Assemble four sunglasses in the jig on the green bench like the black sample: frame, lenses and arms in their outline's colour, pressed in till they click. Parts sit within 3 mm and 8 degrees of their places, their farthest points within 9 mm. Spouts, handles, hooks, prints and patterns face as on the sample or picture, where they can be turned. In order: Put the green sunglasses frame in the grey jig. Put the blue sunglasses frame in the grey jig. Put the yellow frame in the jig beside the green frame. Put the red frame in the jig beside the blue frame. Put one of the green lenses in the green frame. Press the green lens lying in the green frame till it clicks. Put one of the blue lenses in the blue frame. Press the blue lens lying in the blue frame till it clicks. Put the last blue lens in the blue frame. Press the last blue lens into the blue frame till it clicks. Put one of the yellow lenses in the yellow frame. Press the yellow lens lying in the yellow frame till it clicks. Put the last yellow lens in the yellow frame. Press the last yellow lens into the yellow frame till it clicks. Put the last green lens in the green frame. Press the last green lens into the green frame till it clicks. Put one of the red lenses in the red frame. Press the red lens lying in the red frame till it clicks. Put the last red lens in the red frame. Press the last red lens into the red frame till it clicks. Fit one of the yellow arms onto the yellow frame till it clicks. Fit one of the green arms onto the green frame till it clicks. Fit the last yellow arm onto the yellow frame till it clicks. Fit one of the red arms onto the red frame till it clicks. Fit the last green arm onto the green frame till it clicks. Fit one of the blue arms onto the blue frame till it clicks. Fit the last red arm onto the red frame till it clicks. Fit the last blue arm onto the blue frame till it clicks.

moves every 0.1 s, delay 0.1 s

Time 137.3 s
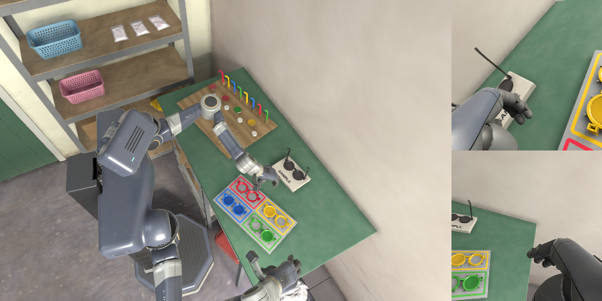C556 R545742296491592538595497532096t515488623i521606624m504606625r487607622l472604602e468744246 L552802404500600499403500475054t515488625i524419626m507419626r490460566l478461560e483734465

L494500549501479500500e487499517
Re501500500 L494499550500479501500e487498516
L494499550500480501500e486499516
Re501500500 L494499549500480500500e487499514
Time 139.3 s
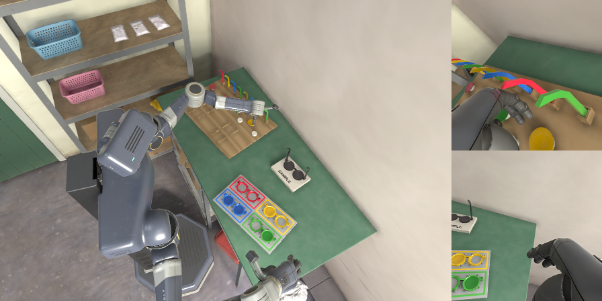C556 R545742296491592538595497532096t515488623i521606624m504606625r487607622l472604602e468744246 L541805504500600499512499401054t515487625i524419626m507419626r490460566l478461560e467738481

hold
L499500499
hold
hold
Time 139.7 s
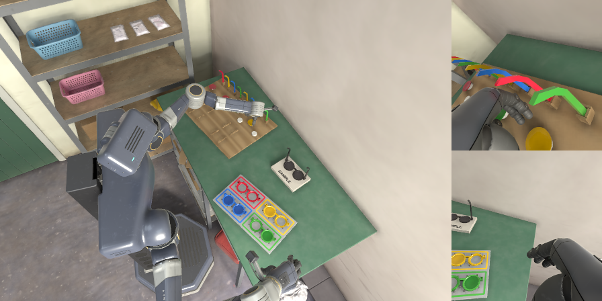C556 R545742296491592538595497532096t515488623i521606624m504606625r487607622l472604602e468744246 L541806504500600500512500401054t515487625i524419626m507419626r490460566l478461560e467738481

hold
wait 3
L498506500
L497512500
L498513500
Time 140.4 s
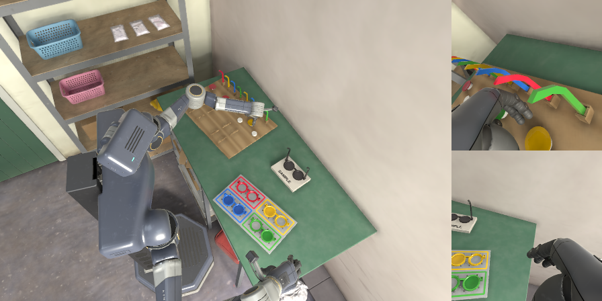C556 R545742296491592538595497532096t515488623i521606624m504606625r487607622l472604602e468744246 L541808504500600500512500401054t515487625i524419626m507419626r490460566l478461560e467740480

L498511501
L498507500
hold
hold
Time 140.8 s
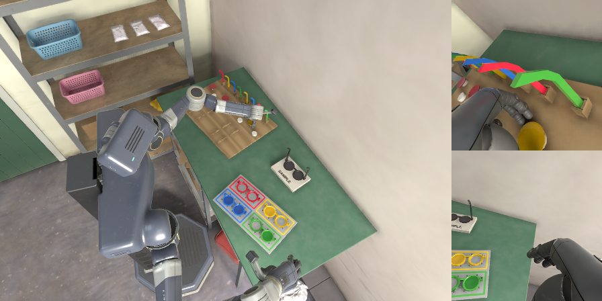C556 R545742296491592538595497532096t515488623i521606624m504606625r487607622l472604602e468744246 L540812504500600500512500401054t515487625i524419626m507419626r490460566l478461560e467742480

Lt500495500i500504500m500505500
Lt500494500i500505500m500506500
Li500505500m500506500
Lt500496500i500505500m500504500
Lt500498499i500501499m500502499r500500499l501500499
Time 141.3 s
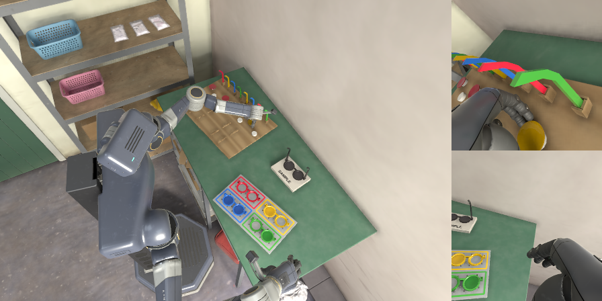C556 R545742296491592538595497532096t515488623i521606624m504606625r487607622l472604602e468744246 L540812504500600500512500401043t515483625i524424626m507425626r490460566l478461560e467742480

hold
Lt500497500i500501500m500502499r500499498l501500498
hold
Ll500500499
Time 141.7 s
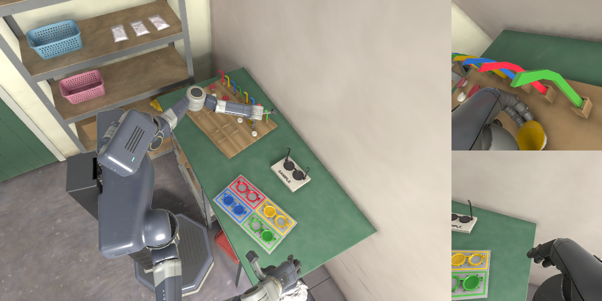C556 R545742296491592538595497532096t515488623i521606624m504606625r487607622l472604602e468744246 L540812504500600500512500401042t515482624i524425625m507425625r490460564l479461558e467742480

Lr500500499
hold
hold
L499493500
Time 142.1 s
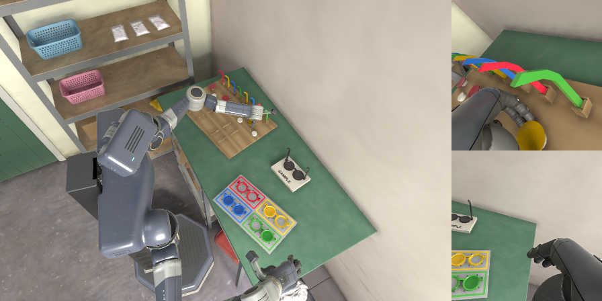C556 R545742296491592538595497532096t515488623i521606624m504606625r487607622l472604602e468744246 L540812504500600500512500401042t515482625i524425625m507425625r490460563l479461557e467742480

L499487499
L500481492500502500500
L502478482500504500500e500484500
L505482470500507500500
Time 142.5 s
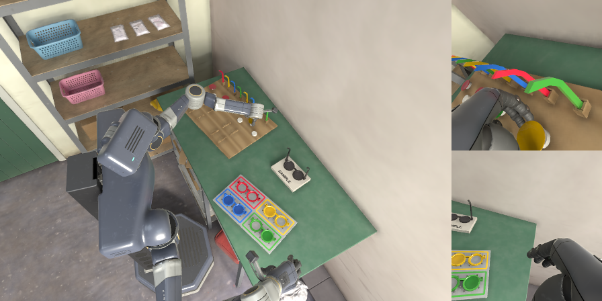C556 R545742296491592538595497532096t515488623i521606624m504606625r487607622l472604602e468744246 L541805500500600500509500400042t515482625i524425625m507425625r490460563l479461557e466737481

L506490459500510500500
L508496453500512500500
L508498451500512500500e512498491
L508500450500512500500e514497489
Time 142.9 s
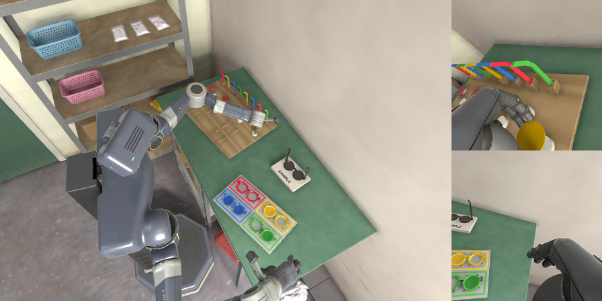C556 R545742296491592538595497532096t515488623i521606624m504606625r487607622l472604602e468744246 L545802480500600500492500400042t515482625i524425625m507425625r490460563l479461557e470735478

L508500450500512500500e515499487
L508499450499512500500e517501485
L508499449499512500500e517501483
L508499450500512500500e517502481
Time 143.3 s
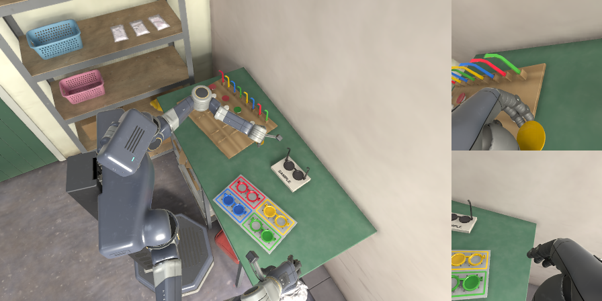C556 R545742296491592538595497532096t515488623i521606624m504606625r487607622l472604602e468744246 L549802457500600500474500404042t515482625i524425625m507425625r490460563l479461557e477735472

L508500450500512500500e518501480
L508500450499513500500e518500478
L508499450499513499500e518500477
L508499450500512499500
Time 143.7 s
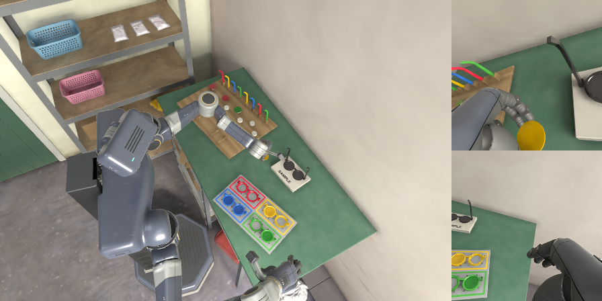C556 R545742296491592538595497532096t515488623i521606624m504606625r487607622l472604602e468744246 L554802434500600500455500411042t515482625i524425625m507425625r490460563l479461557e484735463

L508499451500512500500
L508499451500512500500e516501471
L507500451499512500500e514500470
L508499451499512500500e514502467
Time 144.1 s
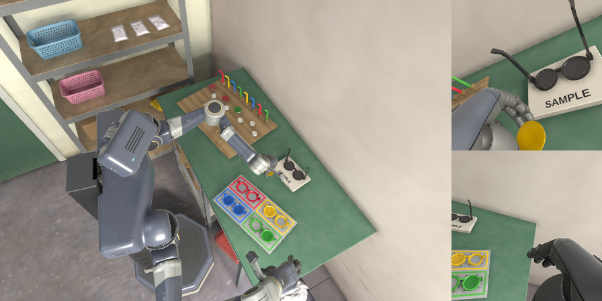C556 R545742296491592538595497532096t515488623i521606624m504606625r487607622l472604602e468744246 L558802412500600500440500420042t515482625i524425625m507425625r490460563l479461557e491736450

L508499450500512499500e512502466
L507500450500513499500e510503466
L508499451500513500500e508503465
L508499451500512500500e507503461
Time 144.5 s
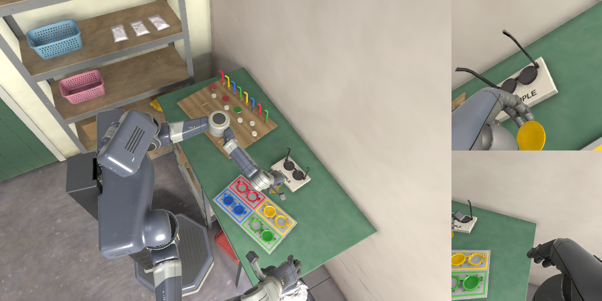C556 R545742296491592538595497532096t515488623i521606624m504606625r487607622l472604602e468744246 L562802389500600500425500433041t515482625i524425625m507425625r490460563l479461557e496736434

L508500450499512499500e505503461
L507500452499512499500
L507501455500511500500
L506505461500510500500
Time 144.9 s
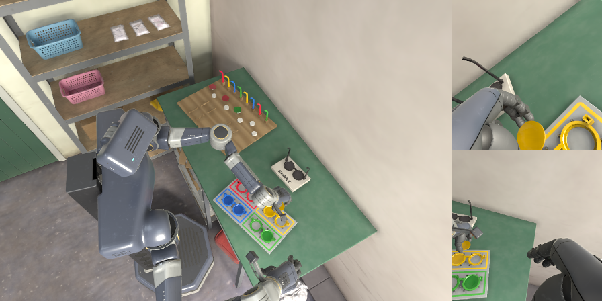C556 R545742296491592538595497532096t515488623i521606624m504606625r487607622l472604602e467744246 L566802368499600500415500448041t515482625i524425625m507425625r490460563l479461557e497738417

L504510469499508499500
L502512483499504499500
L500511495
L498507501
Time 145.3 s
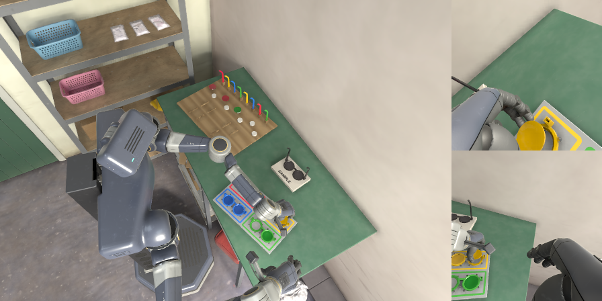C556 R545742296491592538595497532096t515488623i521606624m504606625r487607622l472604602e468744246 L568808358500600500411500454041t515482625i524425625m507425625r490460563l479461557e496742409

hold
hold
hold
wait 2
L499498502
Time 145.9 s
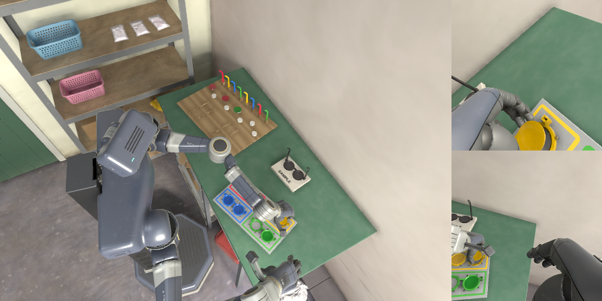C556 R545742296491592538595497532096t515488623i521606624m504606625r487607622l472604602e468744246 L568808359500600500411500454041t515482625i524425625m507425625r490460563l479461557e496743409

hold
hold
hold
L498503500
L498507501
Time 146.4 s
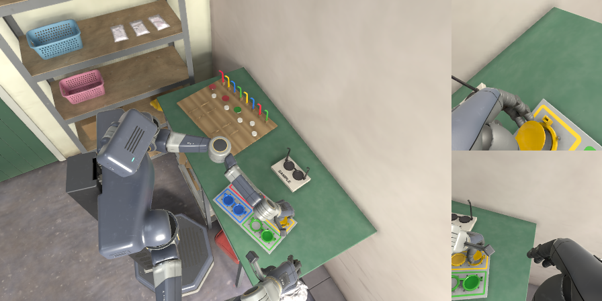C556 R545742296491592538595497532096t515488623i521606624m504606625r487607622l472604602e468744246 L568808359500600500411500454041t515482625i524425625m507425625r490460563l479461557e496743409

L498508501
L498507501t500498500m500501500
L498504501t500499500
Lt500501500i500499500m500499500
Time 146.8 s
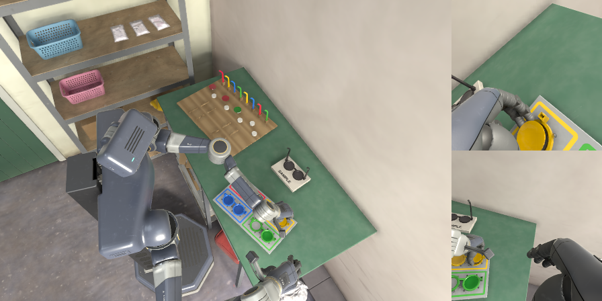C556 R545742296491592538595497532096t515488623i521606624m504606625r487607622l472604602e468744246 L568812359500600500411500454042t515482625i524425625m507425625r490460563l479461557e496745409

Lt500502500i500497500m500498500
Lt500504500i500496500m500496500
Li500496500m500496500
hold
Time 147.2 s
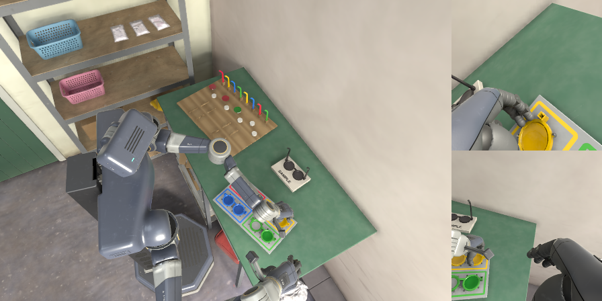C556 R545742296491592538595497532096t515488623i521606624m504606625r487607622l472604602e468744246 L568812359500600500411500454049t515486625i524422625m507422625r490460563l479461557e496745409

Lm500499500r500500501l500500501
Lr500500502l500500502
hold
Lt500499500
Lr500500501
hold
L499497501t500497500i499502500m500501500r500500499l500500499
L499496501t500497500i500504500m500504500r500500501l501500500
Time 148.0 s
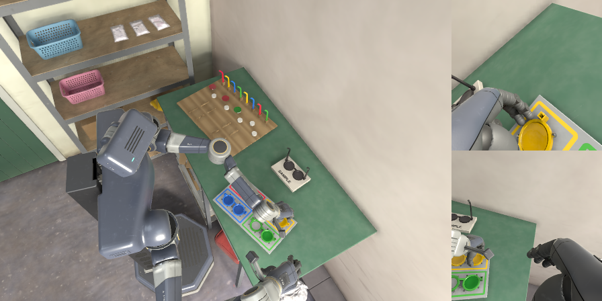C556 R545742296491592538595497532096t515488623i521606624m504606625r487607622l472604602e468744246 L568811359500600500411500454049t515485625i524421625m507421625r490460566l478461559e496744409

L498496501t500489500i500512500m500512500
Lt500488500i500512500m500512500r500500501l500500501
L499499501t500488500i500512500m500512500
Lt500497499i500502499m500502499r500500499l500500499e500498497
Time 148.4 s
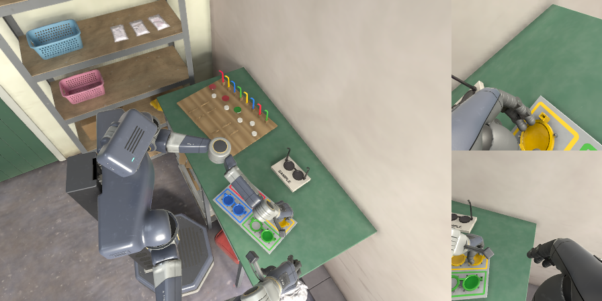C556 R545742296491592538595497532096t515488623i521606624m504606625r487607622l472604602e468744246 L568811359500600500411500454024t515473625i524434626m507434625r490460566l479461560e496744409

Lt500498499i500502499m500502499r500500498
Lt500499499i500502500m500501500r500500499l501500500
Lt500498499r500500499l500500499
Lt500498500
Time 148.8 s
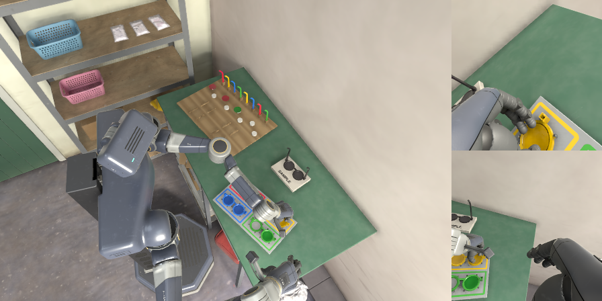C556 R545742296491592538595497532096t515488623i521606624m504606625r487607622l472604602e468744246 L568811359500600500411500454020t515471624i524436625m507436625r490460565l479461559e496743409

Lt500499500r500500499
Lt500499501m500501500r500500501l500500501
Li500501500
Lm500502500r499500500l501500500
Li500499500m500501500r500500501l500500501
Li500499500
Lm500499500l500500501
hold
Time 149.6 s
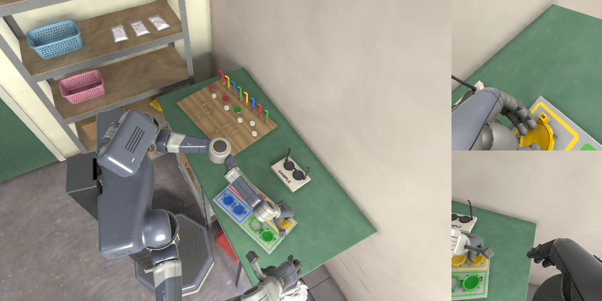C556 R545742296491592538595497532096t515488623i521606624m504606625r487607622l472604602e468744246 L568811359500600500411500454017t515469625i524437625m507437625r490460566l478461560e496743409

hold
L499503501
L500507502
L500509502
L499512502
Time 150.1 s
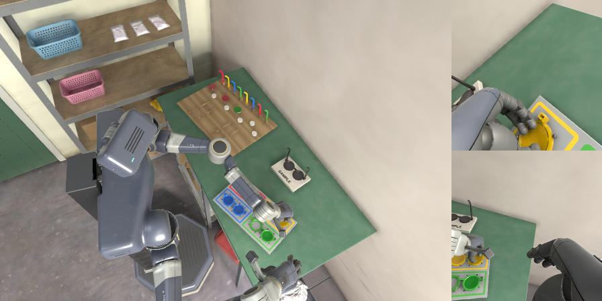C556 R544742296491592538595496532096t515488623i521606624m504606625r487607622l472604602e468744246 L568812359500600500411500454017t515470625i524438625m507437625r490460566l479461560e496744409

L499516501
L499519501
L498520501t501498500
hold
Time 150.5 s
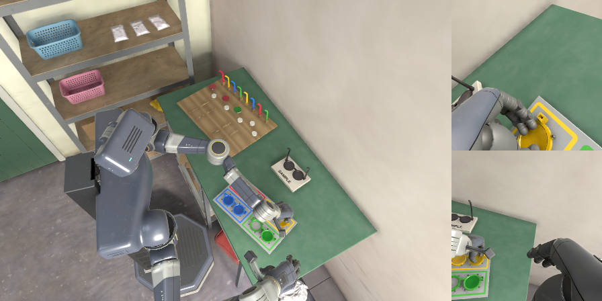C556 R544742296491592538595496532096t515488623i521606624m504606625r487607622l472604602e468744246 L568812359501600499411500454018t514470624i524438625m507437625r490460566l479461560e496745408

Lt502498500
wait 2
L498514502t503497500
L498509502t502498500
L498503502r500500499l500500499
L498498502r500500498
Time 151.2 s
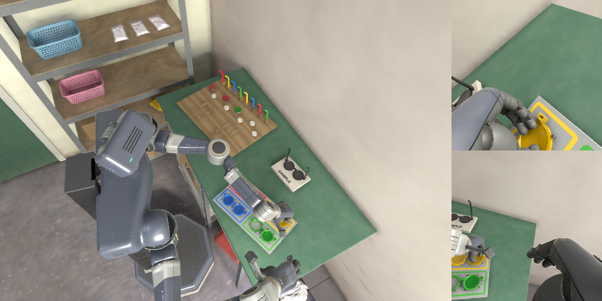C556 R545742296491592538595496532096t515488623i521606624m504606625r487607622l472604602e468744246 L568812359500600499411499455018t514470624i524438625m507437625r490460566l479461560e496745409

L498492502t501503500i500496500m500496500r500500499
L498485503t500512501i500488501m500488501e502489501
L495479511500498499500t500517500i500483500m500483500r500500501l501500501
L492479523500496500500t500514500i500486500m500486500
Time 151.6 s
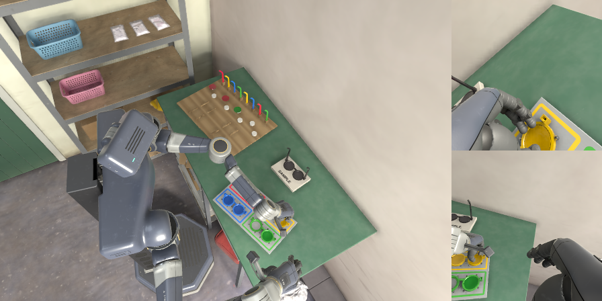C556 R545742296491592538595497532096t515488623i521606624m504606625r487607622l472604602e468744246 L568808360500600500411500454032t515476625i524430626m507429626r490460565l478461559e497741412

L490485534500493500500
L488492543500491500500
L486497548500490500500e499494538
L485498550500490500500t500501500e496493539
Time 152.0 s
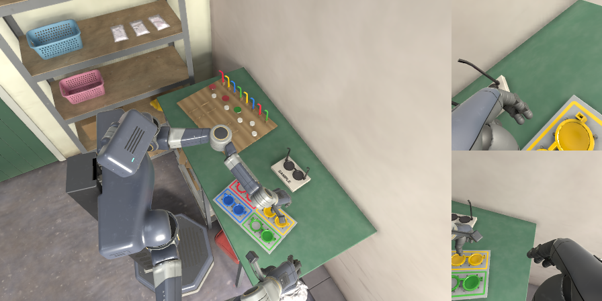C556 R545742296491592538595497532096t515488623i521606624m504606625r487607622l472604602e468744246 L564803376500600500417500444053t515487624i524419626m507419625r490460566l479461560e497737429

L485499550500490501500e493496539
L485499550500490501500e492498536
L486499551501489500500e489497536
L486499551500489500500e487497535
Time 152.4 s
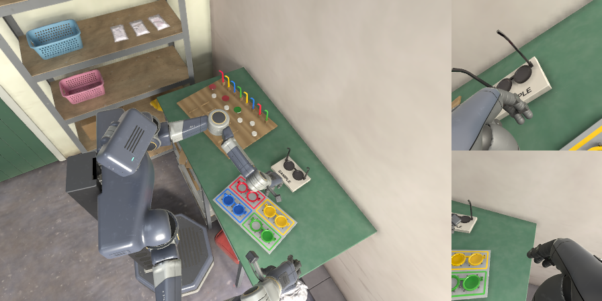C556 R545742296491592538595497532096t515488623i521606624m504606625r487607622l472604602e468744246 L557802398500600500427500432054t515488624i524419626m507419625r490460566l479461560e493736446

L486499551500490501500e486498534
L485500551500490501500e484499532
L485499550500490500500e482499531
L485499550500489500500e481499528
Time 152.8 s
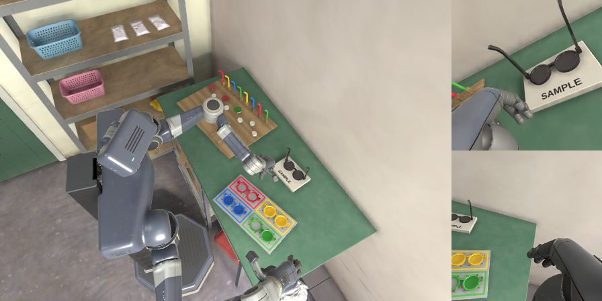C556 R545742296491592538595497532096t515488623i521606624m504606625r487607622l472604602e468744246 L551802421500600500439500421054t515488624i524419626m507419625r490460566l479461560e485735462

L486499551500489500500e480498527
L486499551500490500500e478498527
Re501498500 L485499550500490500500e478498524
L485500550501490500500e477497522
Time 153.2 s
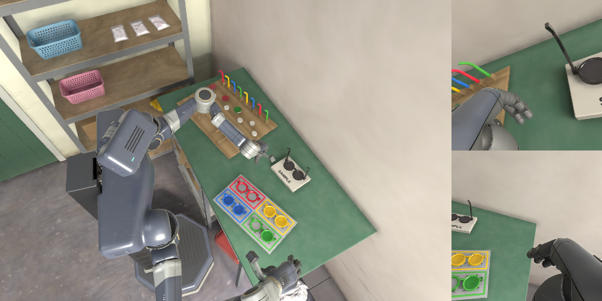C556 R545742296490592538595497532096t515488623i521606624m504606625r487607622l472604602e467743246 L545802443500600499453500412054t515488624i524419626m507419625r490460566l479461560e475733474

L486499551501490500500e476498521
L486498551500489500500e478499518
L485499551500489500500e477499517
L485500550500490500500e479500514
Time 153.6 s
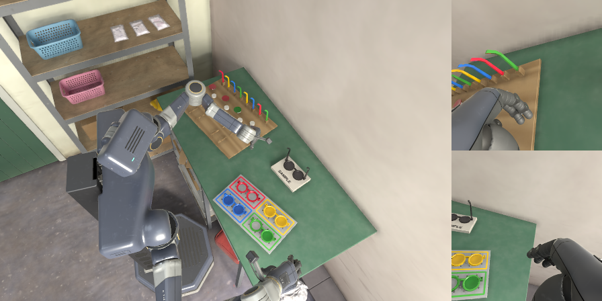C556 R545742296490592538595497532096t515488623i521606624m504606625r487607622l472604602e467743246 L539801466501600500468500405054t515488624i524419626m507419625r490460566l479461560e464732483

L486500550500490500500e480498512
L486499550500489500500
L486498550500489500500
L485499550500490500500e484502508
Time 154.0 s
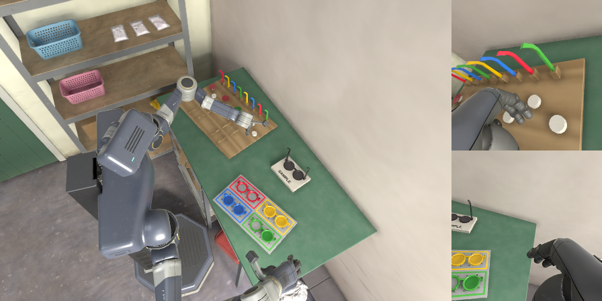C556 R545742296491592538595497532096t515488623i521606624m504606625r487607622l472604602e467744246 L533801488500600500484500401054t515488624i524419626m507419625r490460566l479461560e454733488

L485499551501490500500e487500506
L485500550501490500500e490499504
L486500548500490500500
L487499547500490500500
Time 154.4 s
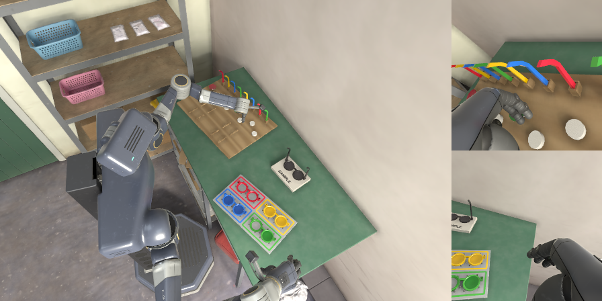C556 R545742296491592538595497532096t515488623i521606624m504606625r487607622l472604602e468744246 L526802511500600500499500400054t515488624i524419626m507419625r490460566l479461560e448733490

L488503542500491500500
L489506535501493500500e501504500
L493509520501496499500
L497511506
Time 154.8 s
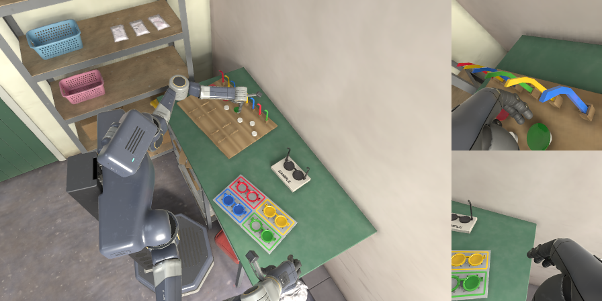C556 R545742296491592538595497532096t515488623i521606624m504606625r487607622l472604602e468744246 L522803527500600500511500401054t515488624i524419626m507419625r490460566l479461560e448735491

L499508501500499500500
hold
hold
hold
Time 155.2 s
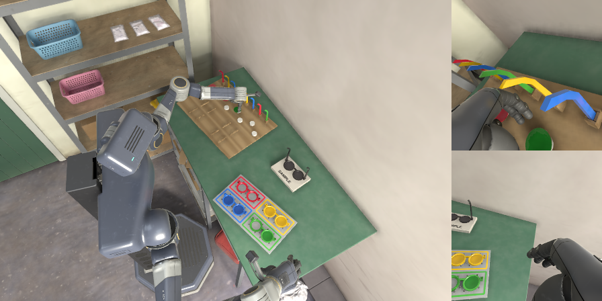C556 R545742296491592538595497532096t515488623i521606624m504606625r487607622l472604602e467744246 L521806528500600500513500401054t515488624i524419626m507419625r490460566l479461560e448736491

hold
hold
L499500499
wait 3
L498505499
L497511499
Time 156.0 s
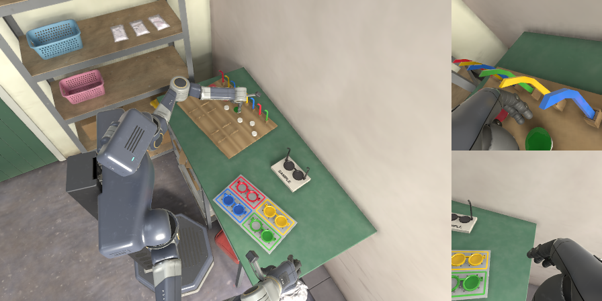C556 R545742296491592538595497532096t515488623i521606624m504606625r487607622l472604602e467744246 L521806528500600500513500401054t515488624i524419626m507419625r490460566l479461560e448737491

L498513499
L498512500
L499507500
L499501500
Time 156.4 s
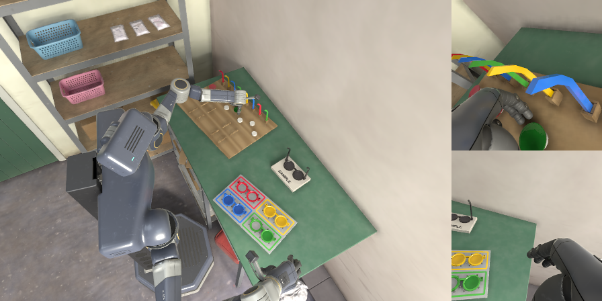C556 R545742296491592538595497532096t515488623i521606624m504606625r487607622l472604602e467744246 L521812528500600500513500401054t515488624i524419626m507419625r490460566l479461560e448740490

hold
Lt500496500i500504500m500504500
Lt500495500i500505500m500505500
Lt500495500i500505500m500505500
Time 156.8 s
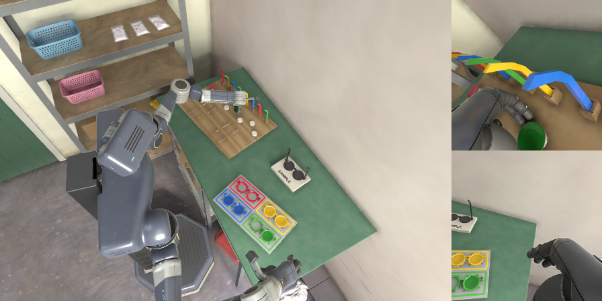C556 R545742296491592538595497532096t515488623i521606624m504606625r487607622l472604602e467744246 L521812528500600500513500401048t515485625i524422626m507422625r490460566l479461560e448740490

Lt500496500i500505500m500505500
Lt500499500i500501500m500501500
Lt500498500i500501500m500501500r500500499l500500499
Lt500497500i500501500r500500498l500500498
Lm500502500
Li500502500
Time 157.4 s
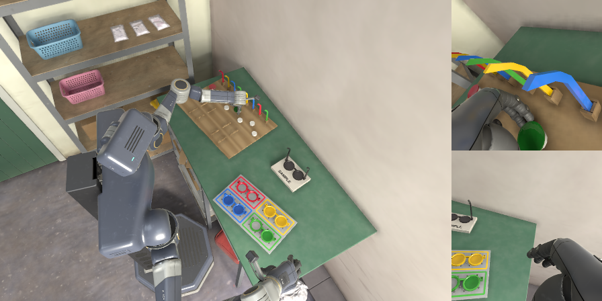C556 R545742296491592538595497532096t515488623i521606624m504606625r487607622l472604602e467744246 L521812528500600500513500401042t515482625i524425626m507425626r490460564l479461558e448740490

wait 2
L499493500
L499486498r500499499
Re500500500 L500480490500502500500e498487501
L501478480500504500500e496485502
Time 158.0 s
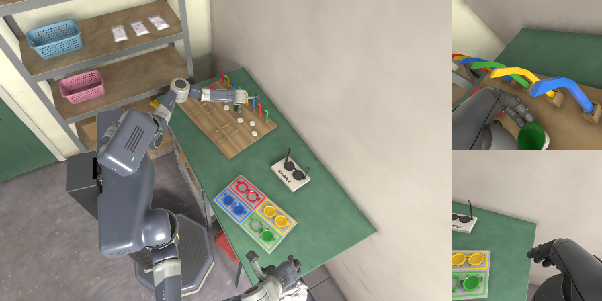C556 R545742296491592538595497532096t515488623i521606624m504606625r487607622l472604602e467743246 L521808527500600500512500401042t515482625i524426626m507425626r490459564l479461558e447737491

L502483468500507500500e497487501
L503491457500509500500e497492501
Re503502501 L504496451500510500500e502495499
L504499449500510500500e505496498
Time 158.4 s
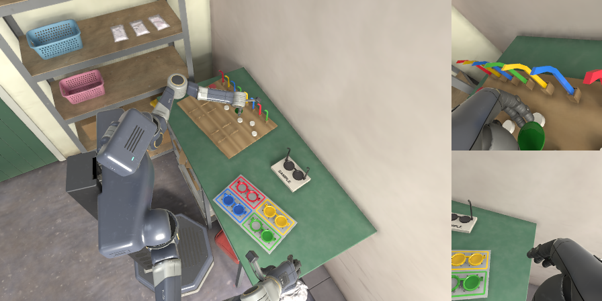C556 R545742296491592538595497532096t515488623i521606624m504606625r487607622l472604602e467744246 L523802511500600500501500400042t515483625i524426626m507425626r490459563l479461558e446732491

L504500448500510500500e508499497
L504499448500510500500e511500496
L504500448499511501500e515499494
L504500447499511501500e517500493
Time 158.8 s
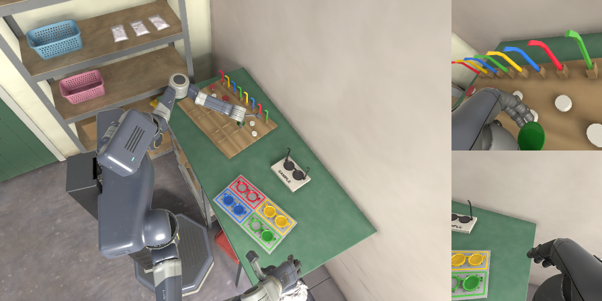C556 R545742296491592538595497532096t515488623i521606624m504606625r487607622l472604602e468744246 L525802488500600501485501401042t515483625i524426626m507425626r490459563l479461558e451731490

L504500448500510500500e520502491
L504500448499510500500e522502489
L504499448499511500500e522502488
L504499448500511500500e524502486
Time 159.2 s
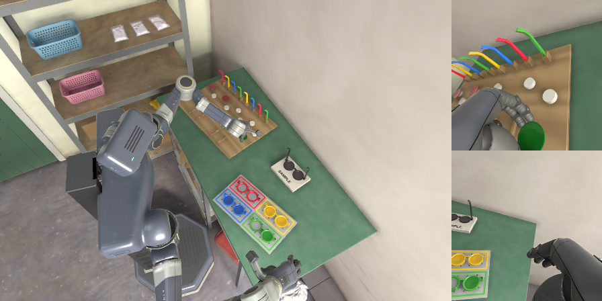C556 R545742296491592538595497532096t515488623i521606624m504606625r487607622l472604602e468744246 L527802465500600500469500405042t515483625i524426626m507425626r490459563l479461558e460732485

L504499448500510500500e527503483
L504500448500510500500e528502480
L504501449499511500500e527503478
L504500449499511500500e526506476
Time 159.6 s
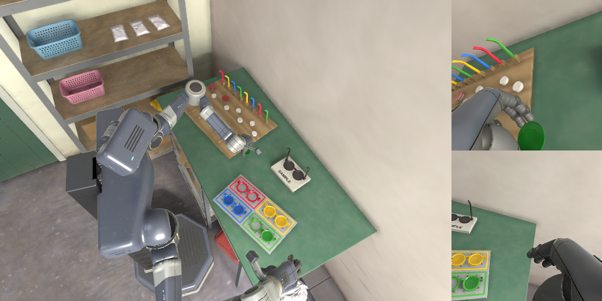C556 R545742296490592538595497532096t515488623i521606624m504606625r487607622l472604602e468744246 L530802441500600501454501411042t515483625i524426626m507425626r490459563l479461558e472733476

L504498448500511500500e528504471
L504499448500511500500e527503469
L504500449499510500500e525503468
L504500449499510500500e523504467
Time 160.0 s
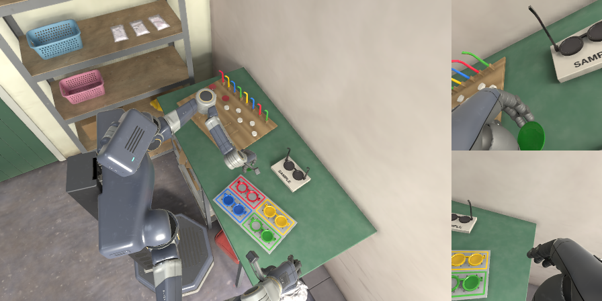C556 R545742296491592538595497532096t515488623i521606624m504606625r487607622l472604602e468744246 L532802418500600500439500420042t515483625i524426626m507425626r490459563l479461558e484735463

L504499449500511500500e521502465
L504499449500511499500e518503464
L504499449499510499500e516504463
L504499449499510500500e514502462
